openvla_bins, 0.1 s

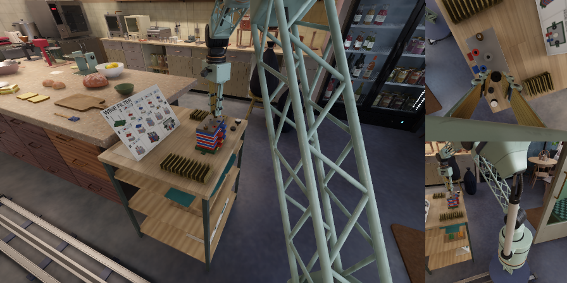R 14 -167 954, 0 80 60, -60 -48 64, 30. Base. Head -16 37. Camera 1465, 0 -80 -60

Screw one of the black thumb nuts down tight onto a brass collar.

128 128 128 128 153 147 36 128 128 128 128 128
